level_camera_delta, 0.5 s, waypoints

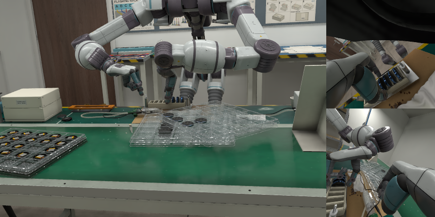R -123 330 1445, 43 89 -15, 63 -41 -66, 0, tips 30 54 100, 26 60 154, 8 54 93. L 4 386 1543, -13 99 4, -17 1 -98, 30, tips 21 -23 153, 22 -92 155, 9 -55 92. Base. Camera 441, -2 27 96, 100 6 0

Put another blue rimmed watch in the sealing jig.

Rt500500500i500500501m500500500 L502451479502483495499t500499500i500501500m500500500
